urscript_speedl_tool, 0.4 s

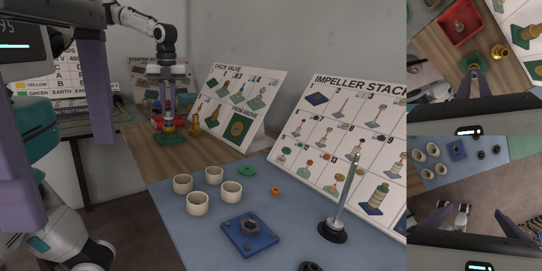R -120 104 181, 0 100 0, 3 0 -100, 128. L -122 222 759, 0 100 0, 100 0 5, 19. Base. Camera 330, 1 38 93, 100 -2 0

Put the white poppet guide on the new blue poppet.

speedl(in_tool([0.000, 0.000, 0.000, 0.00, 0.00, 0.00]), a=5) # right
rq_move(0) # right
speedl(in_tool([-0.001, 0.000, 0.016, 0.00, 0.00, 0.00]), a=5) # left
rq_move(240) # left
set_base([0.000, 0.000, 0.000])
